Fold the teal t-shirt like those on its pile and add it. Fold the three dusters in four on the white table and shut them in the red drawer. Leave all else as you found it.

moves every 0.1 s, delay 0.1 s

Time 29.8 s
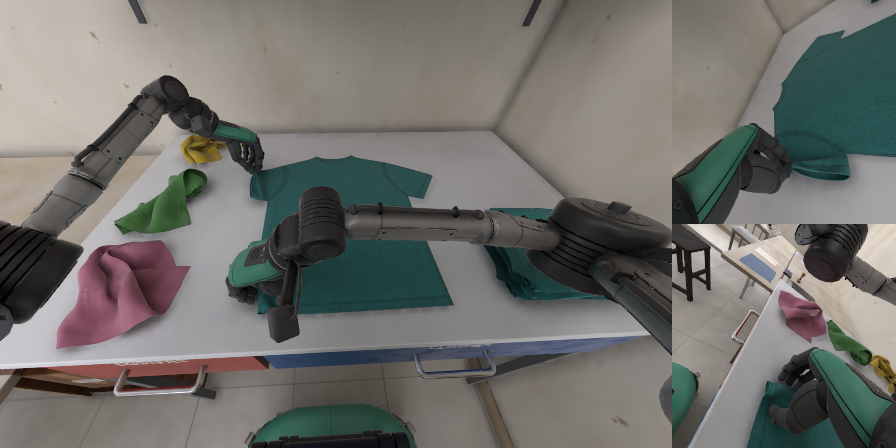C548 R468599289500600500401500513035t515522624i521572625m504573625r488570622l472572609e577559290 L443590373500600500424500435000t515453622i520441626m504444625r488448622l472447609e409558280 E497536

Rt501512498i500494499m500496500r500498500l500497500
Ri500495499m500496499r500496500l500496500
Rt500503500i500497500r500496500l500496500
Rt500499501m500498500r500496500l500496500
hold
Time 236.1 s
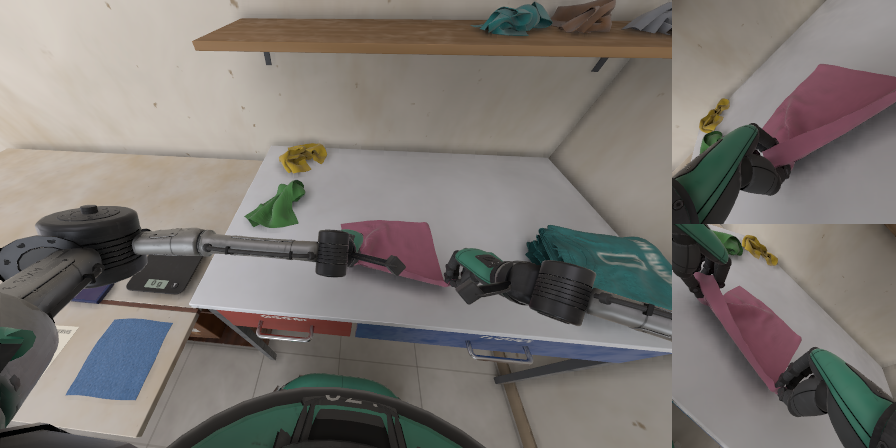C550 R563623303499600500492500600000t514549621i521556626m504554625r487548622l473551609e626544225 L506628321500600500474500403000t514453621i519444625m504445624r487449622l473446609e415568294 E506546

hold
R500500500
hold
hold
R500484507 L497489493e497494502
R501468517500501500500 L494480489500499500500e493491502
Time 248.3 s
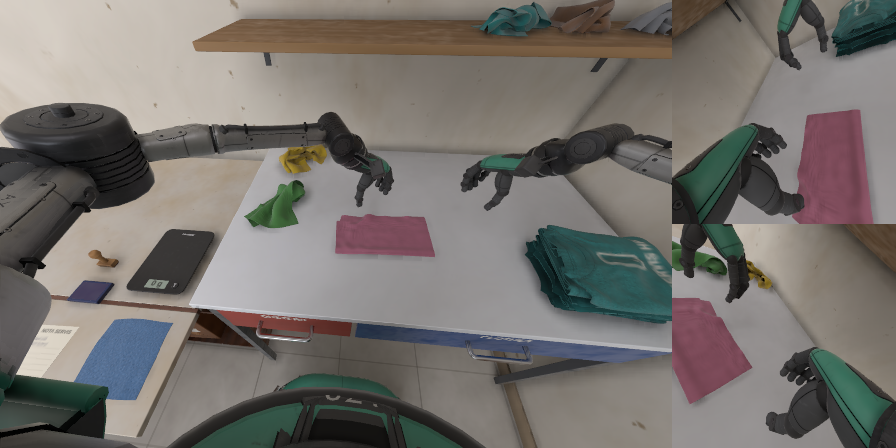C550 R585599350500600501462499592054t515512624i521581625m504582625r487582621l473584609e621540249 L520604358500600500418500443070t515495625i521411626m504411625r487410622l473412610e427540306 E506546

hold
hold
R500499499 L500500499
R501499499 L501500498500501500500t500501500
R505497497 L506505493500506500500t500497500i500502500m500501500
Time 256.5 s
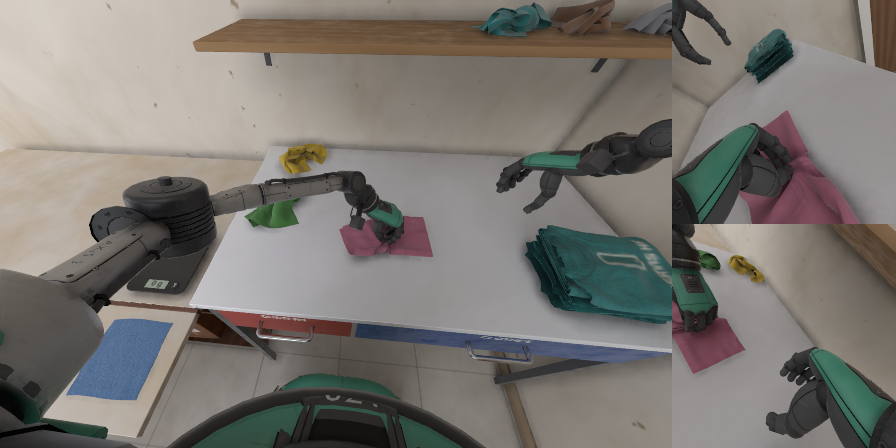C550 R599592341500600500466500594054t515512624i521581625m504582625r487582621l473584609e625538236 L531633344503600500400503505000t516455621i521441625m504442624r487446622l472444609e441562303 E506546

L499484500i499517493
L499484499
L500481500500498501500
L500479501500495501500
L499476502500494501500e493482505
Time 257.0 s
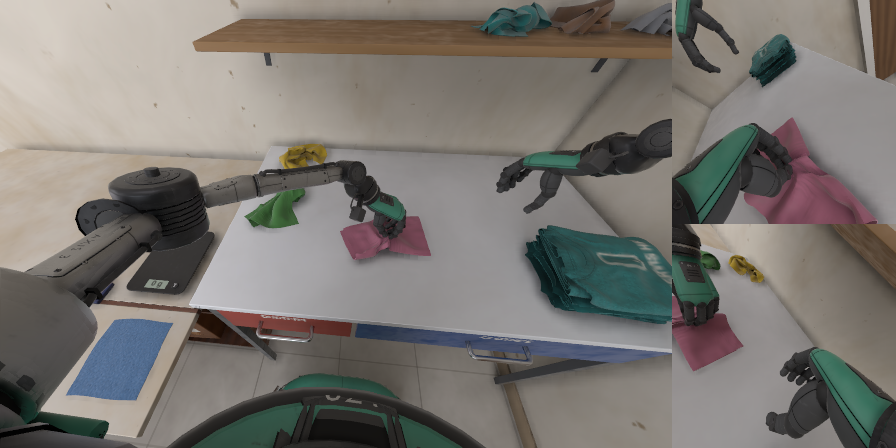C550 R599592341500600500466500594054t515512624i521581625m504582625r487582621l473584609e625538236 L531626344502600500400502504000t516455621i520441625m504443625r487447621l472445609e438559304 E506546

L498475502500494501500
L498474502499494502500
L497473502499493502500
L496473502500491501500
L496473503500489500500
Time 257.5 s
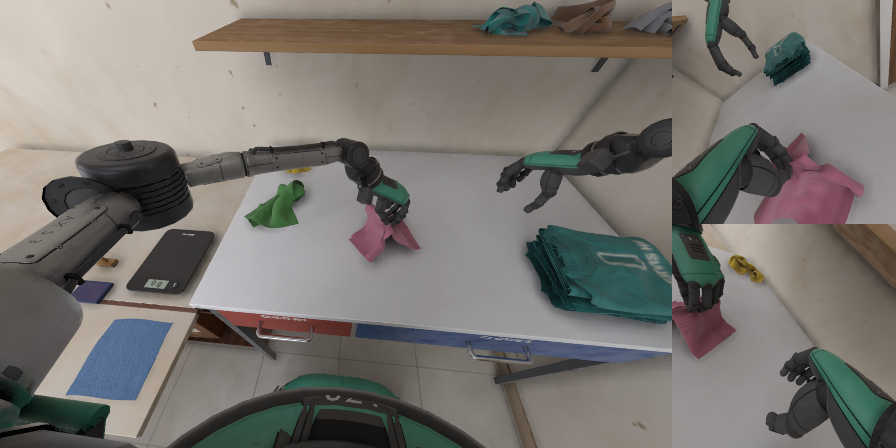C550 R599592341500600500466500594054t515512624i521581625m504582625r487582621l473584609e625538236 L530613345500600500400500493000t516455621i520441625m504443625r487447621l472445609e435550305 E506546

L495474503500488500500
L494473502500488500500e488478500
L492473502500487500500e489477500
L493474503500488500500
L495483502500492500500
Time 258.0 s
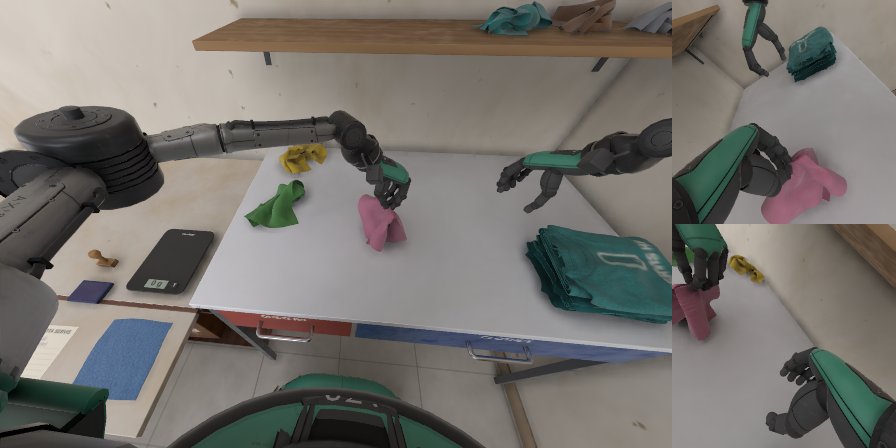C550 R599592341500600500466500594054t515512624i521581625m504582625r487582621l473584609e625538236 L527600346500600500404501473000t516455621i520441625m504443625r487447621l472445609e429540306 E506546

L498493500
hold
hold
hold
hold
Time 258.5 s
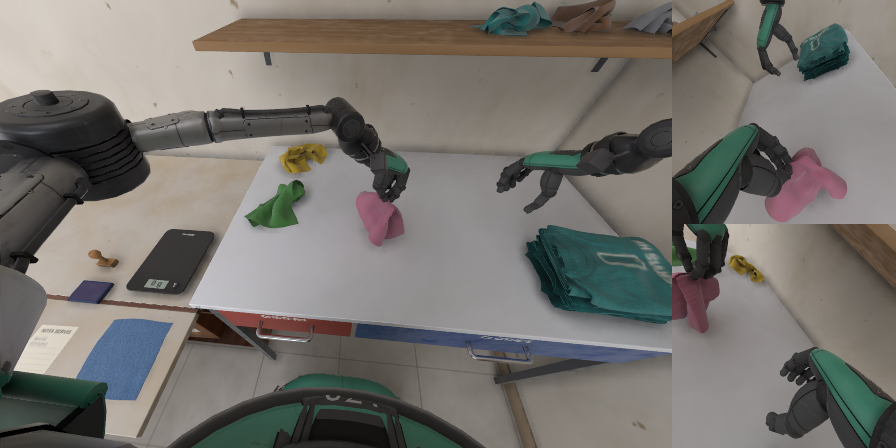C550 R599592341500600500466500594054t515512624i521581625m504582625r487582621l473584609e625538236 L526595347501600500406501466000t516455621i520441625m504443625r487447621l472445609e427537305 E506546

hold
hold
hold
hold
L500499500
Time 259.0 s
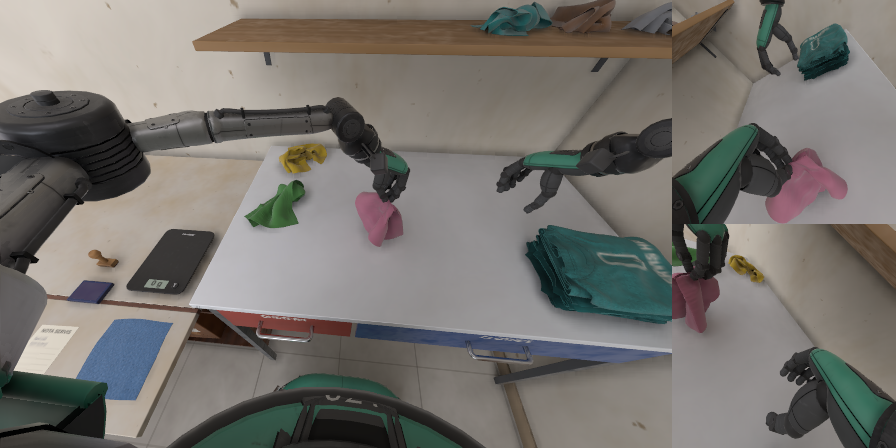C550 R599592341500600500466500594054t515512624i521581625m504582625r487582621l473584609e625538236 L526595347501600500406501466000t516455621i520441625m504443625r487447621l472445609e427537306 E506546

hold
hold
hold
hold
hold
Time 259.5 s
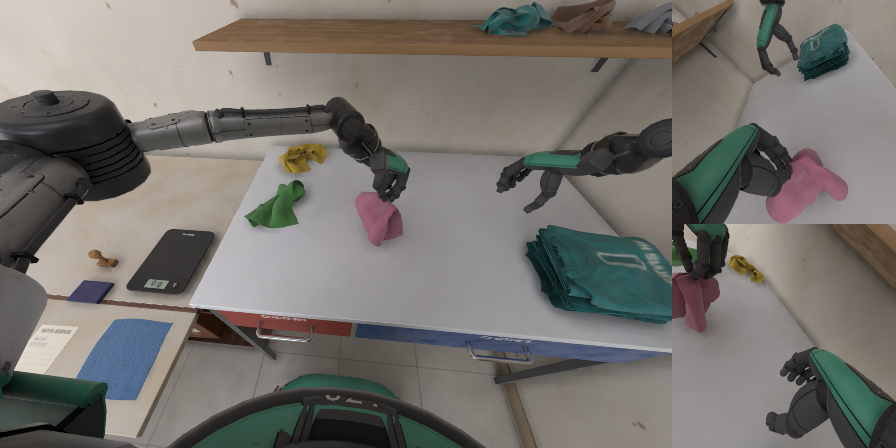C550 R599592341500600500466500594054t515512624i521581625m504582625r487582621l473584609e625538236 L526595347501600500406501466000t516455621i520441625m504443625r487447621l472445609e427537306 E506546

hold
hold
hold
hold
hold
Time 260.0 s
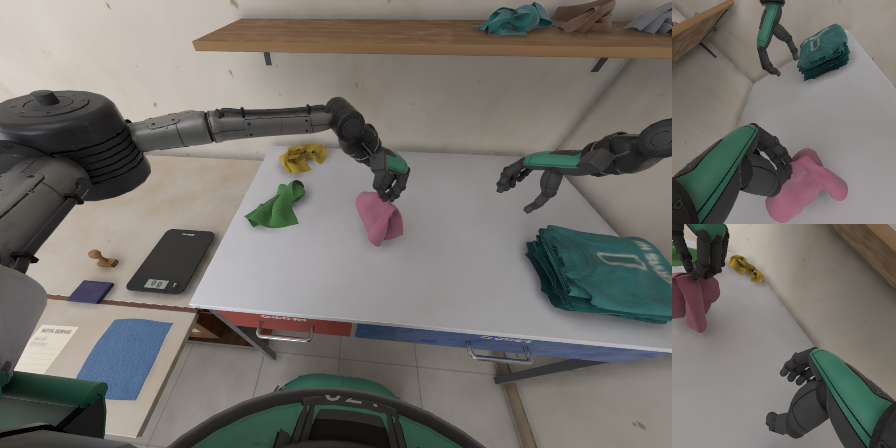C550 R599592341500600500466500594054t515512624i521581625m504582625r487582621l473584609e625538236 L526595347501600500406501466000t516455621i520441625m504443625r487447621l472445609e427537306 E506546

hold
hold
hold
hold
hold
L497492493500493500500
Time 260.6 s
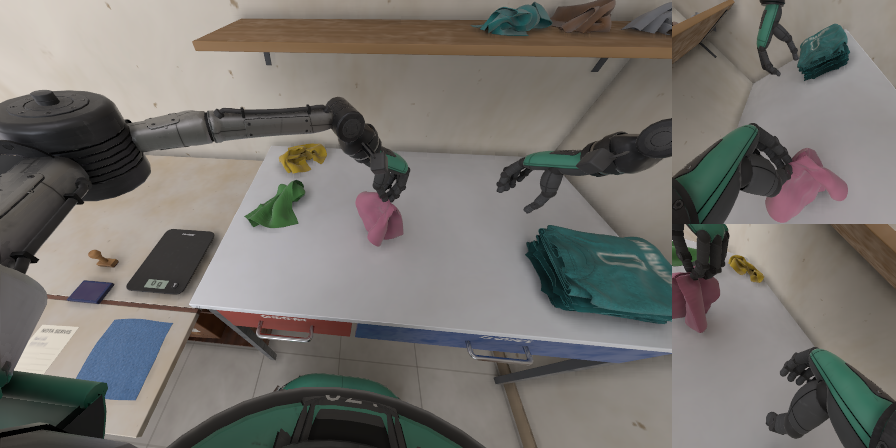C550 R599592341500600500466500594054t515512624i521581625m504582625r487582621l473584609e625538236 L526595347501600500406501466000t516455621i520441625m504443625r487447621l472445609e427537306 E506546

L495485486500485501500
L493483482500481501500
L493487482500481501500
L493493484499481500500e494485497
L494498485499480500500
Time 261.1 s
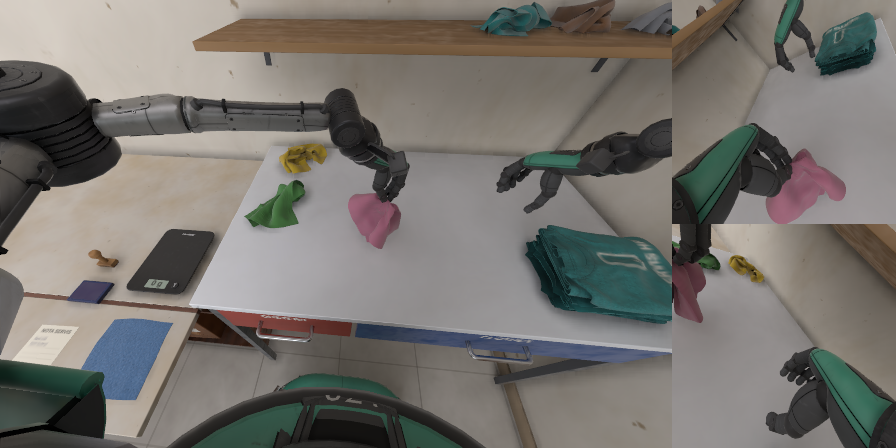C550 R599592341500600500466500594054t515512624i521581625m504582625r487582621l473584609e625538236 L524589340500600501418500443000t516455621i520441625m504444624r487447621l472445609e423531304 E506546

L494500485500480500500
L494500484500480500500
L494499483500480500500
L494500483500480500500
L495500483500480500500
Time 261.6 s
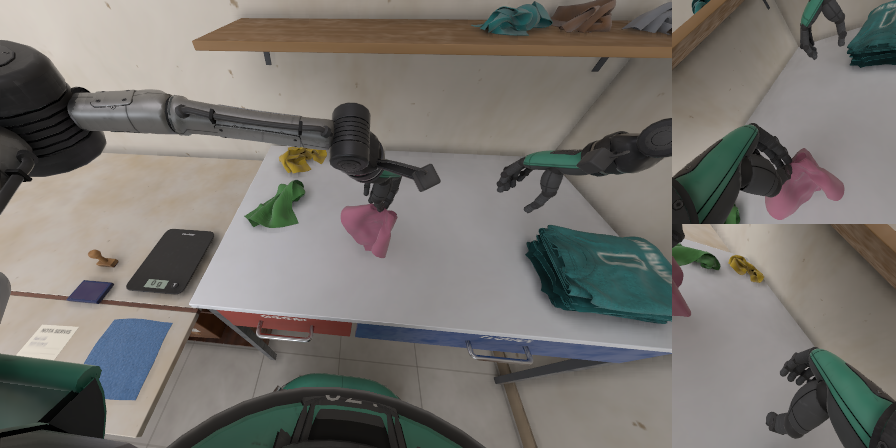C550 R599592341500600500466500594054t515512624i521581625m504582625r487582621l473584609e625538236 L521589332500600500442501419000t516455621i520441625m505444624r487447621l472445609e422527303 E506546

L495500483500480501500e510493502
L495499483500480501500
L494500483500480501500
L494501484499480500500
L494501484499480500500
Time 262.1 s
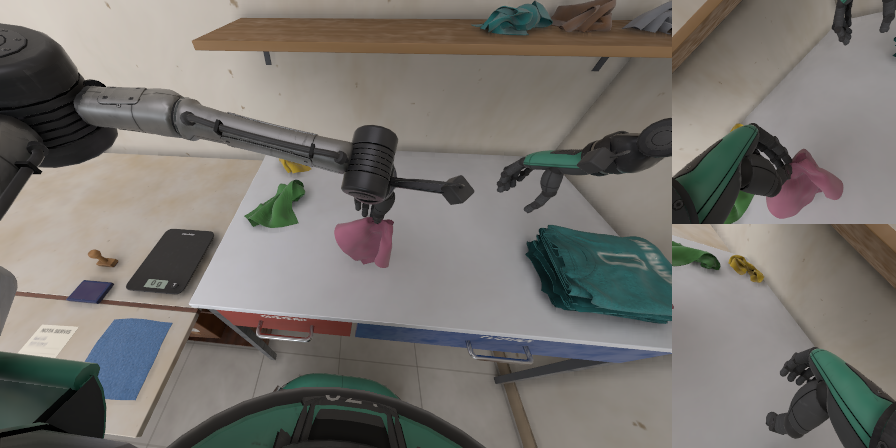C550 R599592341500600500466500594054t515512624i521581625m504582625r487582621l473584609e625538236 L518589324500600501473501404000t516455621i520441625m505444624r487447621l472445609e426525304 E506546

L494500485500481500500
L494500485500481501500
L493501486500480501500e517497502
L493501487500480501500
L493500488500480500500
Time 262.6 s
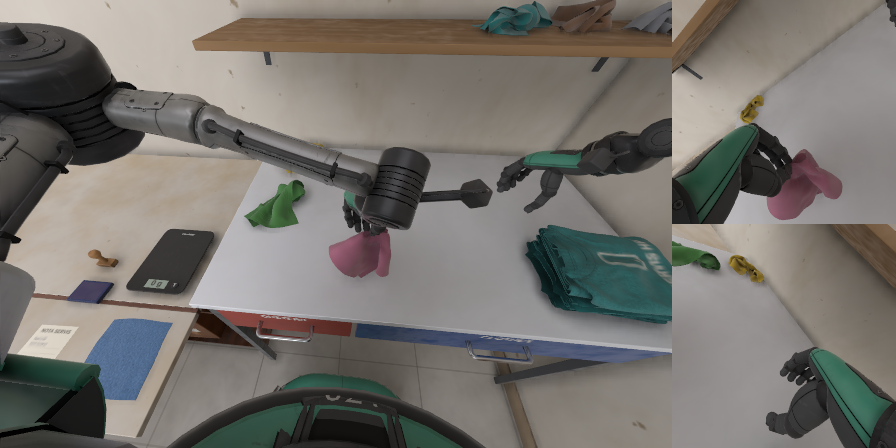C550 R599592341500600500466500594054t515512624i521581625m504582625r487582621l473584609e625538236 L515590317500600500507500400000t516455621i520441625m505444624r487447621l472445609e433525306 E506546

L493501489499480500500
L492501491499480500500t503479490e512498501
Re500498500 L492501492500481501500e514490500
L491501494500481501500e511490499
L491500495500480501500i500518493m500506497r500501500e512489498
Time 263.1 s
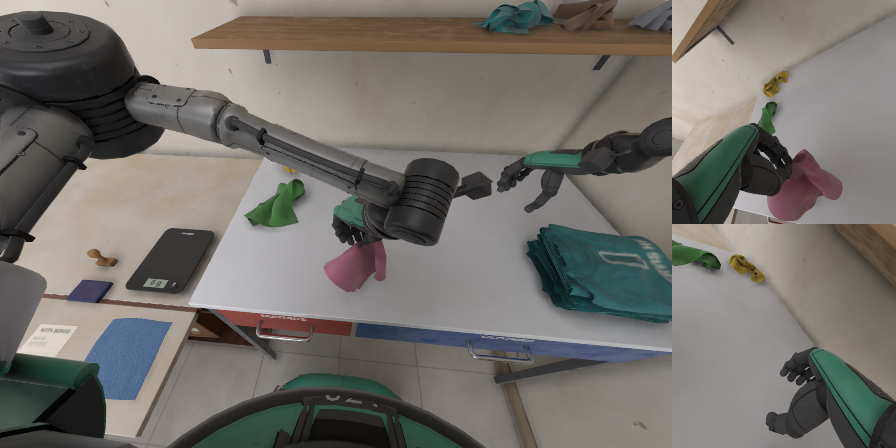C550 R599592341500600500466500594054t515512624i521581625m504582625r487582621l473584609e625538236 L511590311500600500540500408000t516454621i520441625m505444624r487447621l472445609e440524306 E506546

L490502497500480500500t503479489l500501500e509491499
L490502499500481500500e506495499
L486508503499488500500m500507497e496501500
L483511508500495500500e491495498
L478519511e485493498
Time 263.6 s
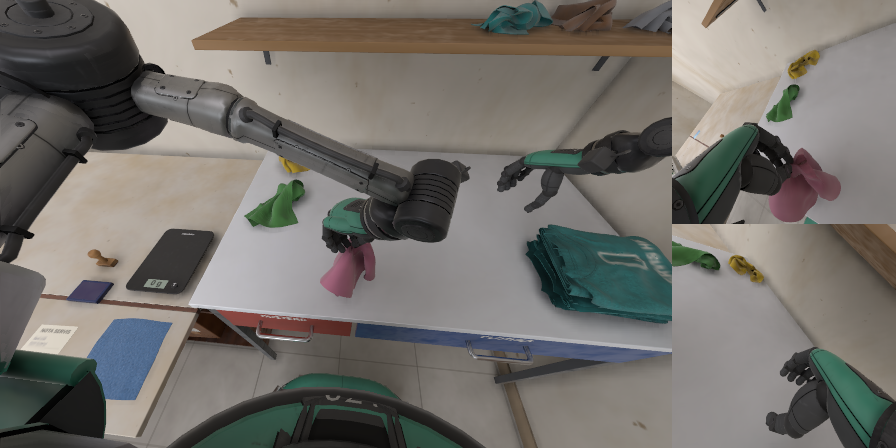C550 R599592341500600500466500594054t515512624i521581625m504582625r487582621l473584609e625538236 L505592311500600500564500423000t516453621i523442625m504445624r487448621l472446609e443521305 E506546

L476523512i497517493e483499499
L476523513e481506499
L477524513e482510500
L478523512i499518493e484507499
Re500500500 L478522512e481513499
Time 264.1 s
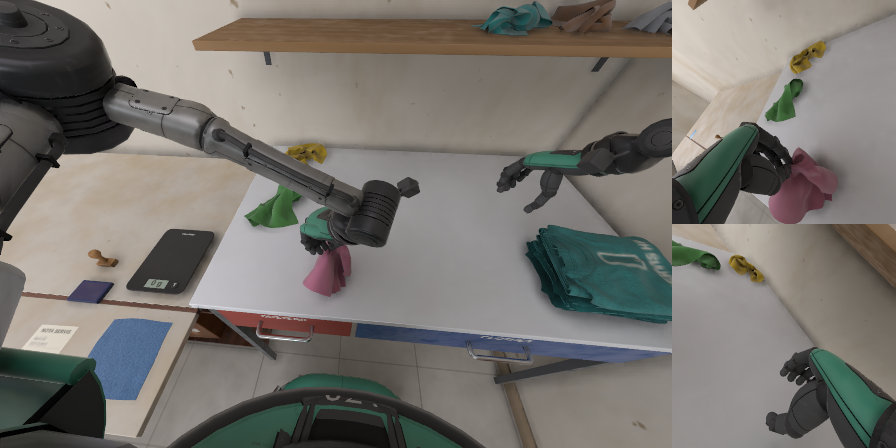C550 R599592341500600500466500594054t515512624i521581625m504582625r487582621l473584609e625537236 L494603318500600500564500423000t515453621i521441625m504445624r487448621l472446609e434521305 E506546

L479520511e481515499
L479522510t503479489r500501500e482516499
L479519512l500501500e483507497
L476521513e482506496
L470526516e480508495
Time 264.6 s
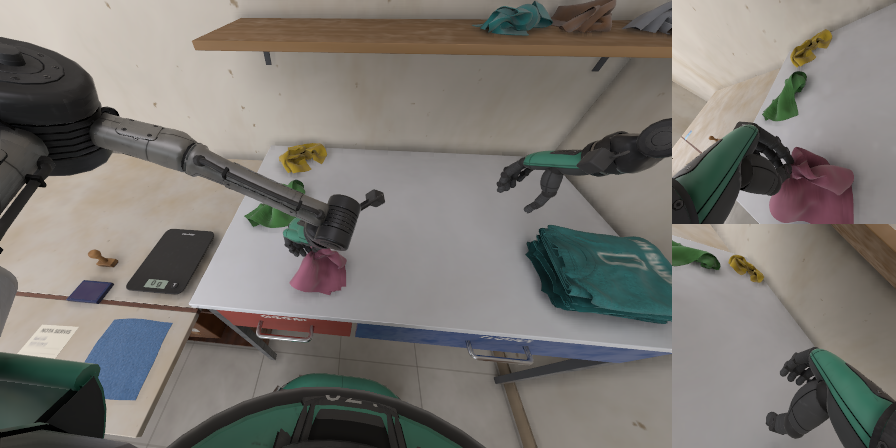C550 R599592341500600500466500594054t515512624i521581625m504582625r487582621l473584609e625538236 L483615323500600500564500423000t516454621i523443625m504445624r487449621l472447609e425528304 E506546

L466531518e476517494
L467528518e473521492
L470522516e476518491
L474516513e477514490
L478510511e480513490
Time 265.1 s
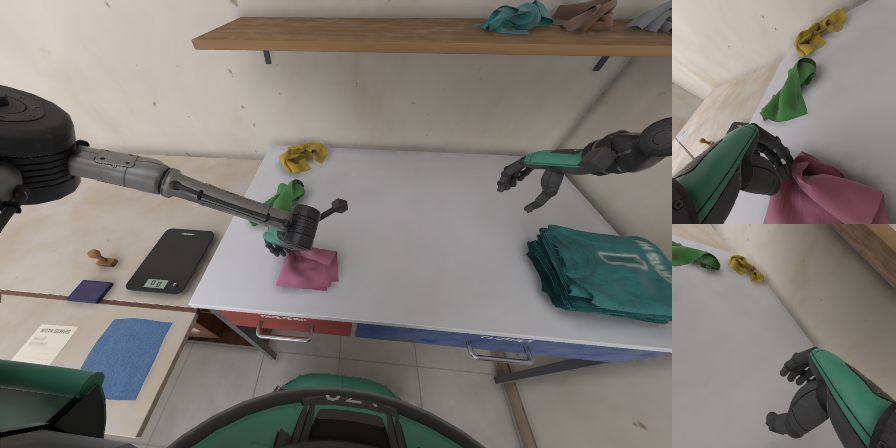C550 R599591341500600500466500594054t515512624i521581625m504582625r487582621l473584609e625538236 L468627332500600500564500423000t516454621i523443625m504445624r487449621l472447609e414535301 E506546

L487506507e486510493
L495502503e494504497
hold
hold
hold
L500500500t503481491i497515494m501505498r500499501l500499500
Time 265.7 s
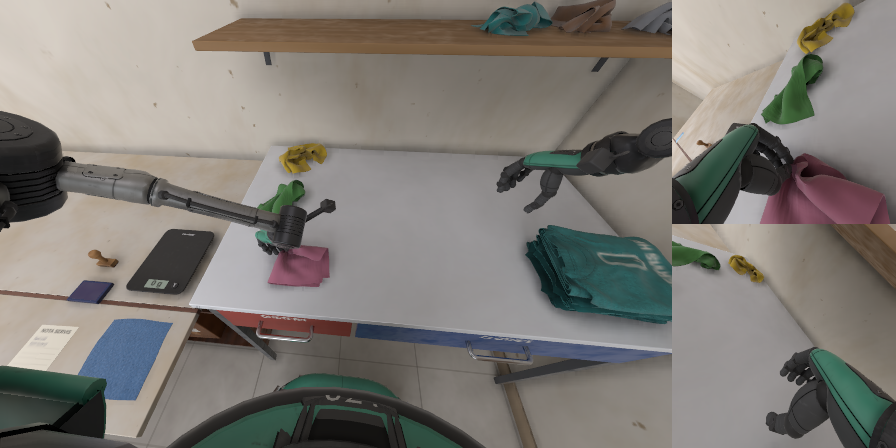C550 R599592341500600500466500594054t515512624i521581625m504582625r487582621l473584609e625538236 L463629334500600500564500423000t516454621i523443625m504445624r487449621l472447609e408538298 E506546

L500501500t501493497i497509497m501502499r500496501l500496500
L499501501t500509502i498499499m500495501r500492500l500493500
L499501502t500511503i499499500m500496501
L498501502t500518503i500493500m500490501r500490500l500490500
L497501502t500509502i500497501m500497501r500497500l501496500
L496500503t500509500i500493500m500494500r500493500l501492500
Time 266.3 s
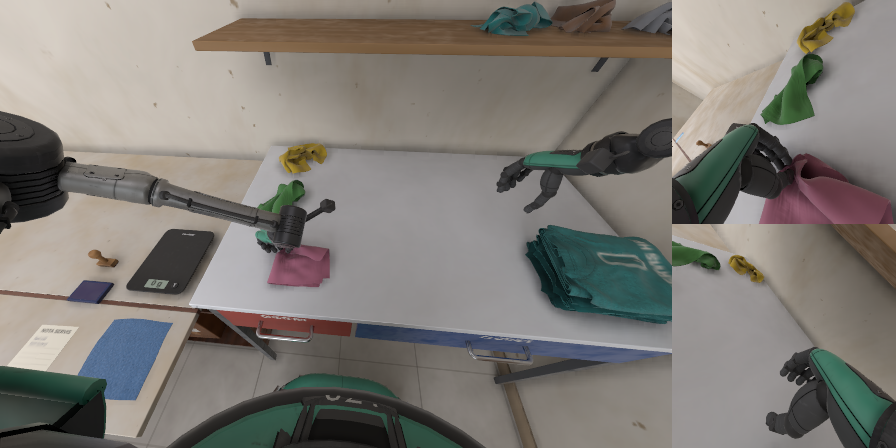C550 R599592341500600500466500594054t515512624i521581625m504582625r487582621l473584609e625538236 L463630335500600500564500423009t515464624i521440625m504440625r487440621l472439609e408539298 E506546

L497500504t500501500i500499500m500499500r500498500l500498500
L497500505t500506500i500493500m500494500r500493500l500493500
L496500505t500507500i500493500m500493500r500493500l500493500
L492500509m500493500l500493500
L489500513
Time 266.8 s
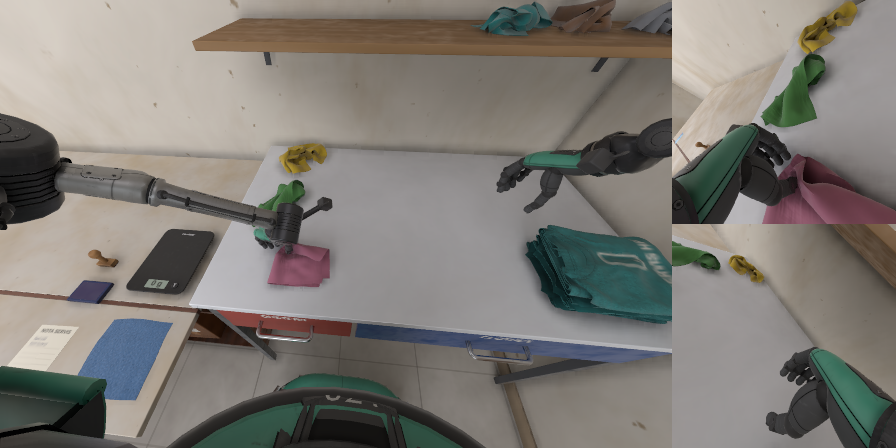C550 R599592341500600500466500594054t515512624i521581625m504582625r487582621l473584609e625538236 L461630337500600500564500423028t515474625i521432626m504432626r487431622l473429609e407539298 E506546

L486499517
L486498517t500502500i500498500m500499500r500498500l500499500
L489493513500503500500m500499500l500499500
L492487509500507500500t500502500i500498500m500498500r500498500l500498500e491490494
L495480505500509500500t500502500i500498500r500498500e488486492
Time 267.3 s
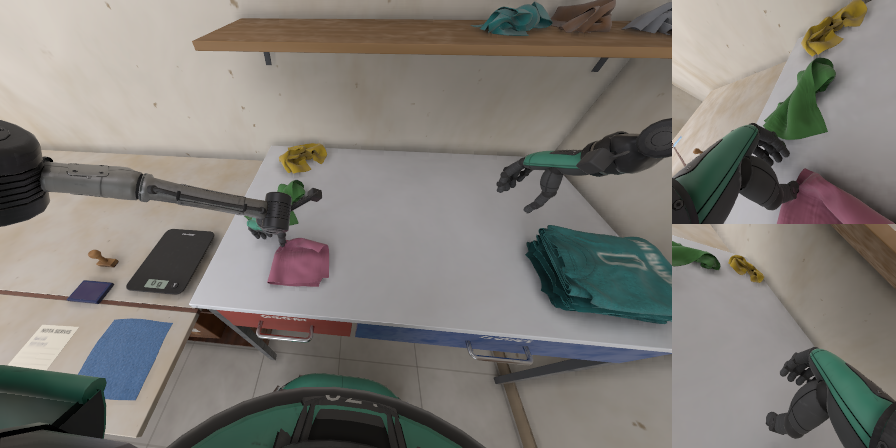C550 R599592341500600500466500594054t515512624i521581625m504582625r487582621l473584609e625538236 L455630344500600500563500422037t515479624i521427625m504427626r487427622l472425609e404538296 E506546

L497477503500509500500t500502500i500498500m500498500l500498500e486486490
L498478501500511500500t500502500i500498500m500498500r500498500l500498500e484489488
L500479500500514500500t500502500i500498500m500498500r500498500l500498500e484493487
L500482498500516500500t500502500i500498500m500498500r500498500l500498500
L500481498500516499500t501502500m500498500r500498500l500498500
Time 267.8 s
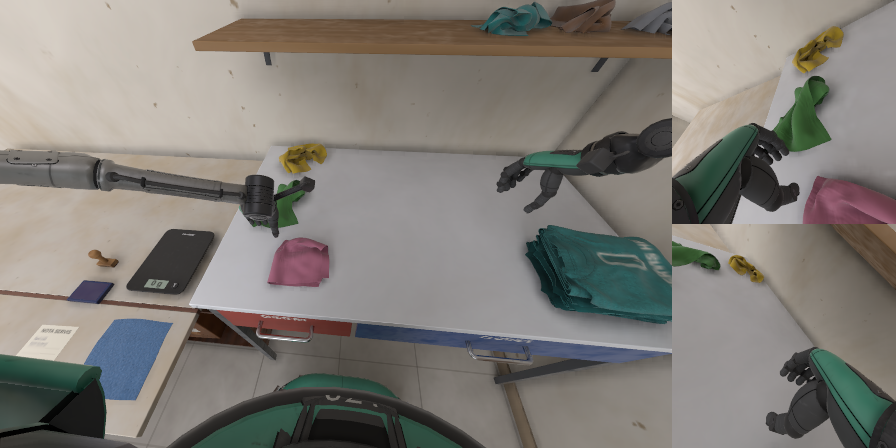C550 R599592341500600500466500594054t515512624i521581625m504582625r487582621l473584609e625538236 L453619346500600500548500412042t514481624i521424626m504424626r487424622l472422609e397532291 E506546

L500482497500516500500t501502500i500498500m500498500r500498500l500498500
L501482496500516500500t500502500l500498500
L502483495500516500500t500503500i500498500m500498500r500498500l500498500
L502483494500516499500i500498500l500498500e483503481
L502483492500516500500t500503500i500498500m500498500r500497500l500498500
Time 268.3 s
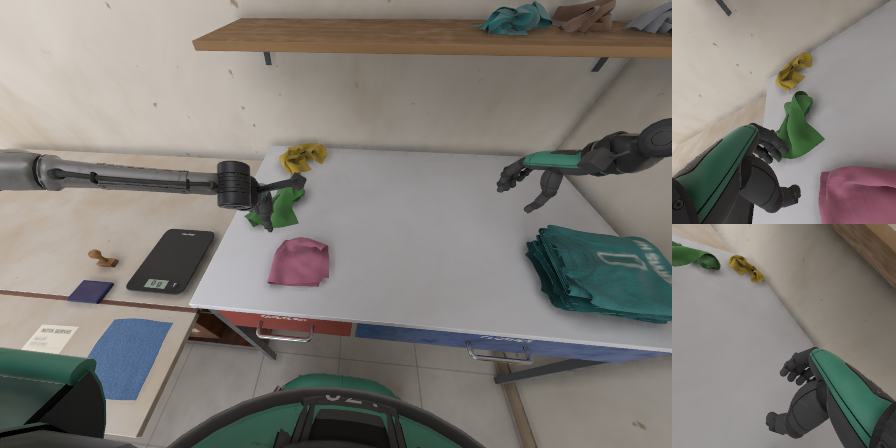C550 R599592341500600500466500594054t515512624i521581625m504582625r487582621l473584609e625538236 L454610344500600500521500402048t515484624i521422626m504422626r487421622l472419610e389530283 E506546

L502484491500515500500i500498500m500498500l500498500
L504484490500515500500t500502500i500498500m500497500r500497500l500498500
L505485489500515499500i500498500
L503490492500510500500
L501496497500504500500
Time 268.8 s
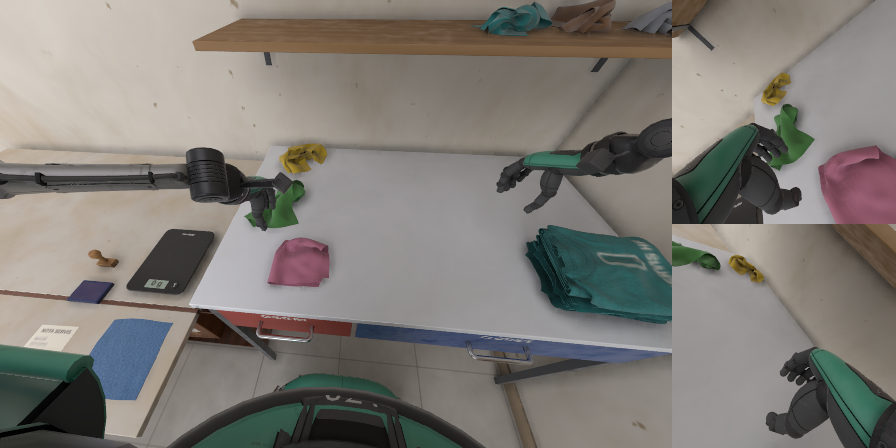C550 R599592341500600500466500594054t515512624i521581625m504582625r487582621l473584609e625538236 L456602339500600500494500400054t515488624i521419626m504418626r487418622l472416610e382530275 E506546

hold
hold
hold
hold
L516506492503502499500
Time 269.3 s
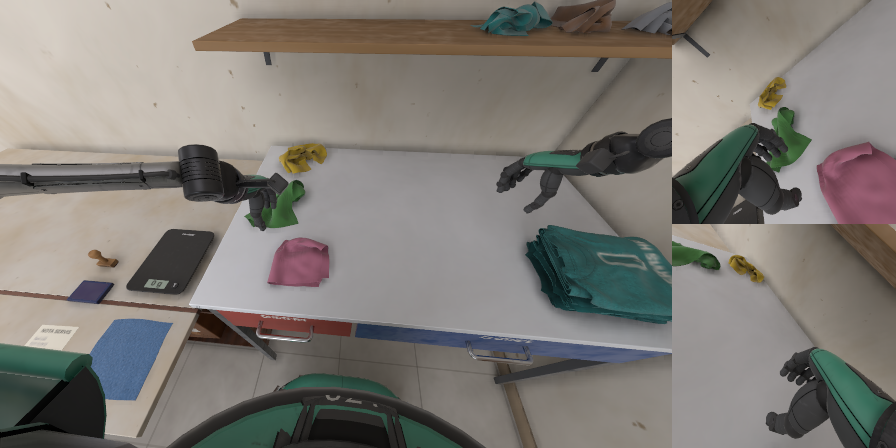C550 R599592341500600500466500594054t515512624i521581625m504582625r487582621l473584609e625538236 L456601339500600500491500400055t515488624i521418626m504418626r487417622l472416610e382530274 E506546

L533513485507505498500
L542517482509506498500e517505524
L539517484509506498500
L535517487509506498500
L531518489509506498500
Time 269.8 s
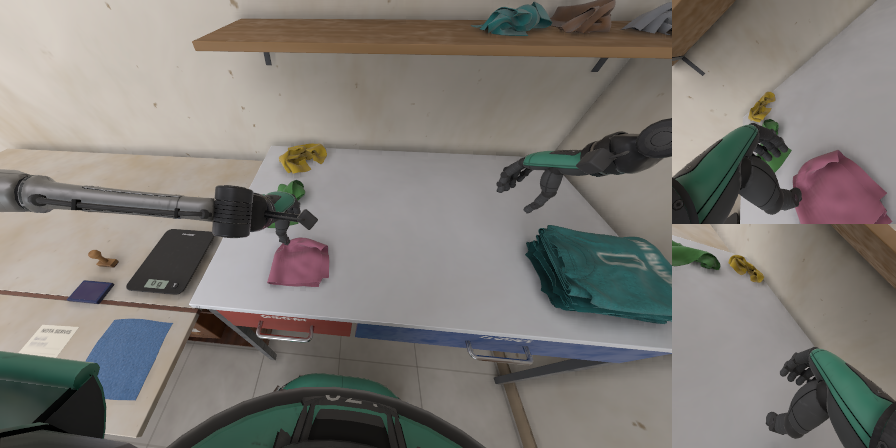C550 R599592341500600500466500594054t515512624i521581625m504582625r487582621l473584609e625538236 L471608333503599512483512402055t515488624i521418626m504418626r487417622l472416610e387532282 E506546

L526518491509506498500
L521519493509506498500e515515514
L516519495509506498500e512515510
L512520497508505498500e510517507
L508522499505504498500e510515506
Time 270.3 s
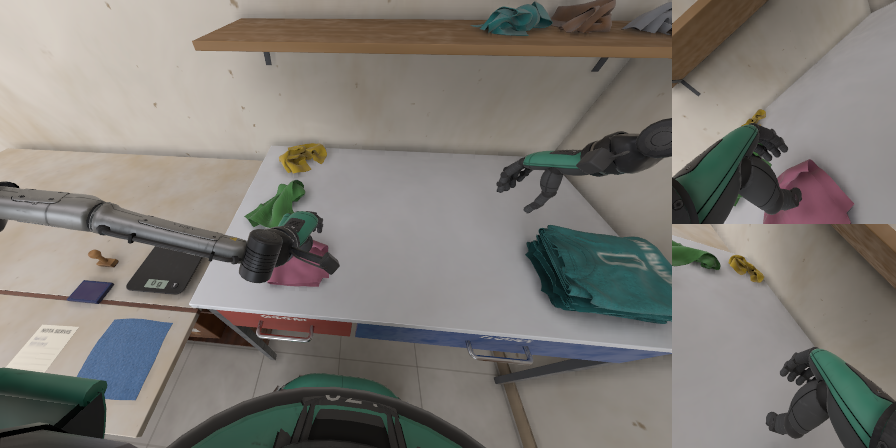C550 R599592341500600500466500594054t515512624i521581625m504582625r487582621l473584609e625538236 L483617330508596527474528408055t515488624i521418626m504418626r487417622l472416610e396540290 E506546

L506524502502502499500e510514506
L504522506e510512506
L503518509
L502511512
L502504514
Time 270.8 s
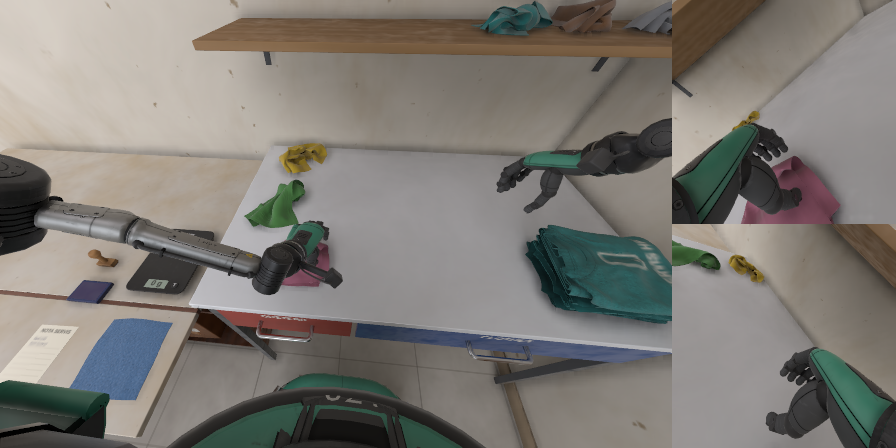C550 R599592341500600500466500594054t515512624i521581625m504582625r487582621l473584609e625538236 L486628332509595529472531409055t515488624i521418626m504418626r487417622l472416610e400546293 E506546

L502500517
L503499519
L503499521e507496505
L503500520e508496506
L503500520
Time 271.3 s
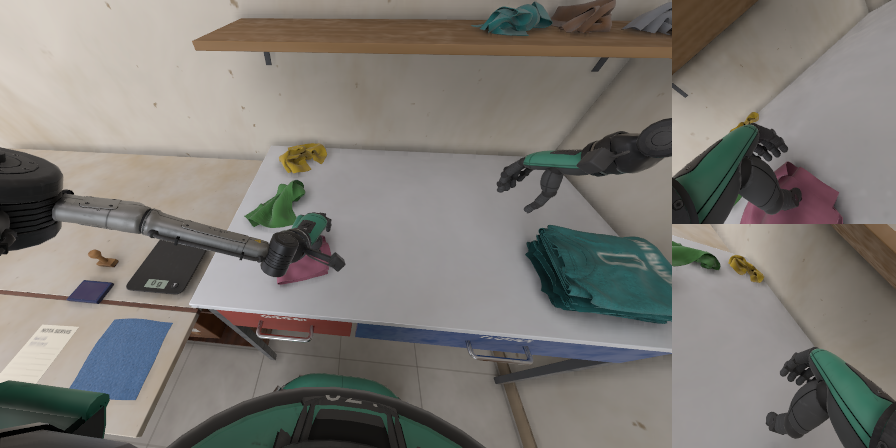C550 R599592341500600500466500594054t515512624i521581625m504582625r487582621l473584609e625538236 L487628341509595529472531409055t515488624i521418626m504418626r487417622l472416610e403547295 E506546

L504501518
L503499519
L503501518
L503501518
L502501519e509498505
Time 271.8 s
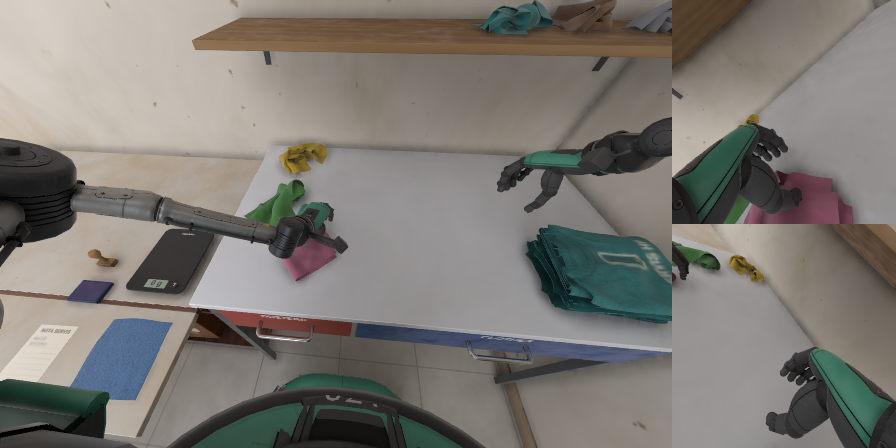C550 R599591341500600500466500594054t515512624i521581625m504582625r487582621l473584609e625538236 L489629351509595529472531409055t515488624i521418626m504418626r487417622l472416610e406546297 E506546

L502501519
L501500518
L500494515
L498486513
L495478510
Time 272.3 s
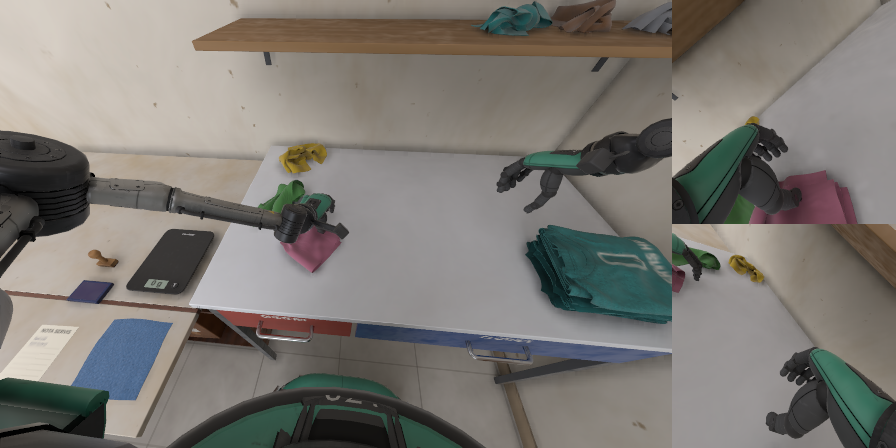C550 R599592341500600500466500594054t515512624i521581625m504582625r487582621l473584609e625538236 L489628359509595529472531409055t515488624i521418626m504418626r487417622l472416610e410545299 E506546

L492476508t500501500l500499500e494483498
L490476505498499501500
L487479503495499502500i500499500
L482481503493499502500
L478482504492499502500t500501500i500499500m500499500r500499500l501499500
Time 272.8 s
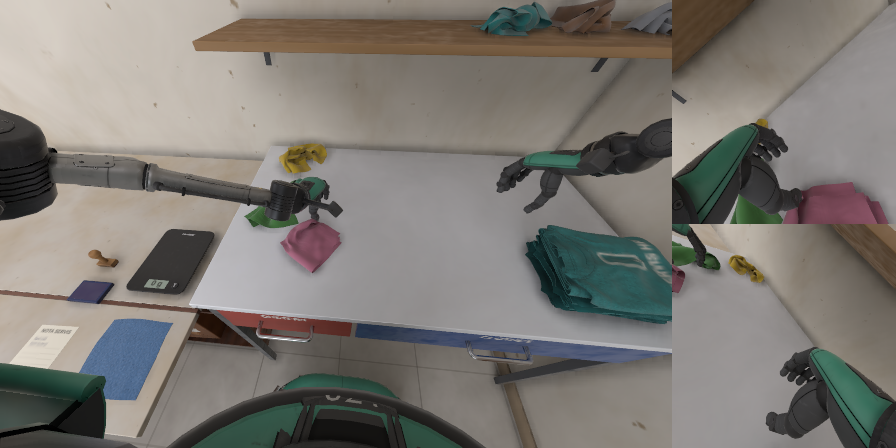C550 R599592341500600500466500594054t515512624i521581625m504582625r487582621l473584609e625538236 L484617363508596526472527408056t515489624i521418626m504418626r487417622l472415610e406537298 E506546

L474482503492500502500e483484488
L470482502492500502500t500501500i500499500e480487485
L465483503493499502500e480490484
L463483504493499502500t500501500i500499500m500499500r500499500e479493482
L458485504493499503500e479495481
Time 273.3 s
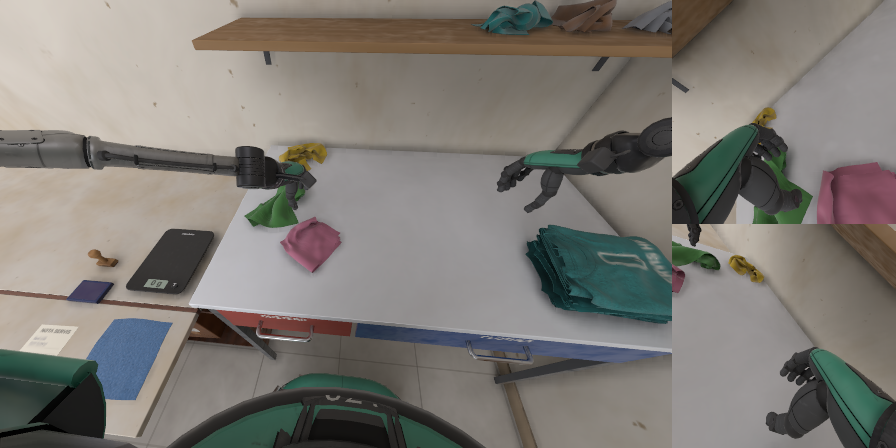C550 R599591341500600500466500594054t515512624i521581625m504582625r487582621l473584609e625538236 L470608364505599513473514405058t515489624i521417625m504417626r487416622l473414610e398529291 E506546

L455484504493499503500t500501500i500499500l500499500e478496479
L451486503492499503500
L452487502493499502500
L468491502495500501500
L487497500
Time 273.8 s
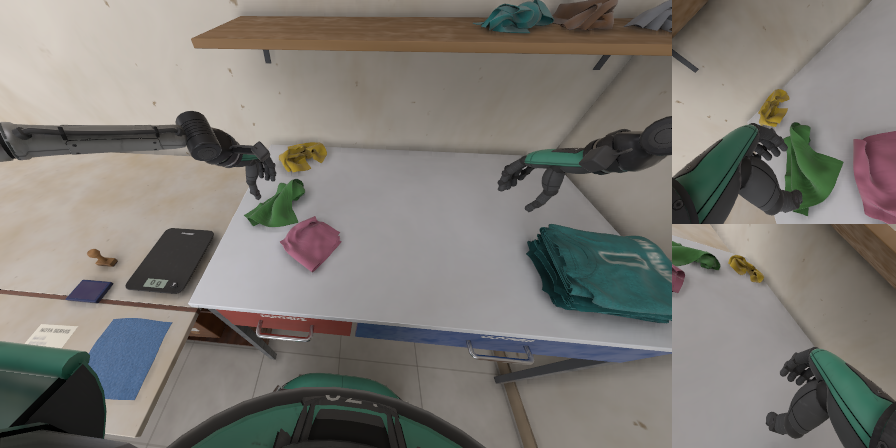C550 R599591341500600500466500594054t515512624i521581625m504582625r487582621l473584609e625538236 L447601364501600501474501403059t515490624i521416625m504416626r487416622l473413610e388527281 E506546

hold
hold
hold
hold
hold
L499500500
